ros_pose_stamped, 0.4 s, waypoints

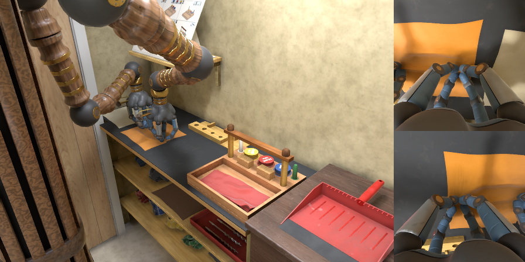R 521 313 820, 0 9 -100, 72 69 6, 10, tips 0 -13 179, 12 0 179, 0 16 180, -26 2 178. L 525 494 820, 0 -9 -100, -69 72 -7, 10, tips 0 14 179, 14 0 179, 2 -16 181, -15 -2 179. Base. Camera -171 -857 1531, 54 71 -46, 78 -63 -5
right_pose: {position: {x: 0.5212, y: 0.3130, z: 0.8197}, orientation: {x: -0.391, y: -0.919, z: -0.041, w: 0.017}}
right_gripper: {position: 0.0095}
right_thumb: {thumb_x: 0.0000, thumb_y: -0.0132, thumb_z: 0.1792}
right_index: {index_x: 0.0116, index_y: -0.0001, index_z: 0.1793}
right_middle: {middle_x: -0.0001, middle_y: 0.0159, middle_z: 0.1801}
right_ring: {ring_x: -0.0259, ring_y: 0.0016, ring_z: 0.1782}
left_pose: {position: {x: 0.5253, y: 0.4935, z: 0.8201}, orientation: {x: 0.374, y: -0.926, z: 0.042, w: 0.015}}
left_gripper: {position: 0.0101}
left_thumb: {thumb_x: 0.0000, thumb_y: 0.0141, thumb_z: 0.1793}
left_index: {index_x: 0.0140, index_y: -0.0003, index_z: 0.1788}
left_middle: {middle_x: 0.0016, middle_y: -0.0156, middle_z: 0.1806}
left_ring: {ring_x: -0.0146, ring_y: -0.0017, ring_z: 0.1795}
base: {forward: 0.0000, left: 0.0000, turn_left: 0.000}

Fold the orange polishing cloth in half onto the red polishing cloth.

right_pose: {position: {x: 0.5207, y: 0.3086, z: 0.8175}, orientation: {x: -0.391, y: -0.919, z: -0.039, w: 0.016}}
right_gripper: {position: 0.0000}
right_thumb: {thumb_x: 0.0000, thumb_y: -0.0046, thumb_z: 0.1789}
right_index: {index_x: 0.0033, index_y: 0.0001, index_z: 0.1809}
right_middle: {middle_x: -0.0001, middle_y: 0.0139, middle_z: 0.1791}
right_ring: {ring_x: -0.0270, ring_y: -0.0001, ring_z: 0.1787}
left_pose: {position: {x: 0.5241, y: 0.4975, z: 0.8176}, orientation: {x: 0.375, y: -0.926, z: 0.042, w: 0.017}}
left_gripper: {position: 0.0068}
left_thumb: {thumb_x: 0.0000, thumb_y: 0.0141, thumb_z: 0.1783}
left_index: {index_x: 0.0068, index_y: -0.0003, index_z: 0.1791}
left_middle: {middle_x: -0.0004, middle_y: -0.0126, middle_z: 0.1786}
left_ring: {ring_x: -0.0109, ring_y: -0.0002, ring_z: 0.1784}
base: {forward: 0.0001, left: 0.0000, turn_left: 0.000}
